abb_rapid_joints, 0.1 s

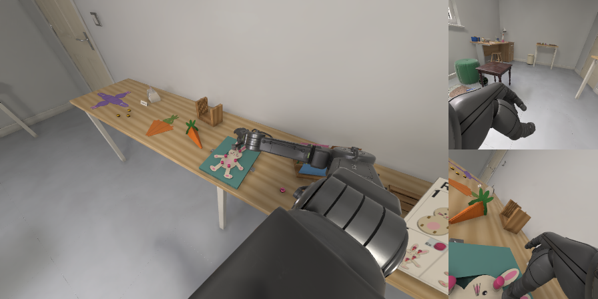R joints -2 66 -15 102 8 -45 76, 517 -478 67, 35 -11 -93, 82 -45 36, 56, tips 14 -5 105, 13 89 104, 6 36 62, -8 34 56, -18 33 50. L joints -45 42 21 115 20 -24 89, 380 427 20, 56 -43 -71, -61 -79 -1, 14, tips 12 -20 105, 13 -58 105, 6 -37 62, -8 -34 55, -18 -33 50. Torso joints 695. Base. Head -40 46. Camera 113 -52 606, 53 -45 -72, -64 -77 0
T_ROB_R: MoveAbsJ [-2.4,66.4,-15.2,102.5,7.6,-44.5,76.2], vmax, fine, tool0;
T_ROB_R: g_MoveTo 55.5;
T_ROB_R: Set_thumb [13.7,-5.4,104.7];
T_ROB_R: Set_index [13.2,89.1,103.9];
T_ROB_R: Set_middle [5.5,36.3,61.8];
T_ROB_R: Set_ring [-8.5,34.0,55.7];
T_ROB_R: Set_little [-18.0,32.9,50.2];
T_ROB_L: MoveAbsJ [-44.8,42.1,20.8,115.3,20.0,-24.3,89.0], vmax, fine, tool0;
T_ROB_L: g_MoveTo 14.3;
T_ROB_L: Set_thumb [12.5,-20.4,104.5];
T_ROB_L: Set_index [12.7,-57.9,105.3];
T_ROB_L: Set_middle [5.5,-36.7,61.9];
T_ROB_L: Set_ring [-8.3,-33.6,55.4];
T_ROB_L: Set_little [-17.6,-33.1,50.1];
Set_torso [695.2];
Set_base [0.0,0.0,0.0];
Set_head [-40.0,46.0];

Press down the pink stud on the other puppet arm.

T_ROB_R: MoveAbsJ [-7.0,64.8,-13.6,110.5,2.4,-50.9,79.6], vmax, fine, tool0;
T_ROB_R: g_MoveTo 60.8;
T_ROB_R: Set_thumb [13.0,-10.3,103.2];
T_ROB_R: Set_index [13.2,89.2,103.9];
T_ROB_R: Set_middle [5.5,36.9,61.2];
T_ROB_R: Set_ring [-8.6,33.7,55.0];
T_ROB_R: Set_little [-17.8,32.9,50.3];
T_ROB_L: MoveAbsJ [-44.7,42.1,20.6,115.1,19.9,-24.2,88.9], vmax, fine, tool0;
T_ROB_L: g_MoveTo 14.2;
T_ROB_L: Set_thumb [12.7,-20.2,104.5];
T_ROB_L: Set_index [12.4,-57.2,105.2];
T_ROB_L: Set_middle [5.5,-37.0,61.4];
T_ROB_L: Set_ring [-8.4,-33.6,55.5];
T_ROB_L: Set_little [-17.5,-33.0,49.9];
Set_base [-0.1,0.0,0.0];
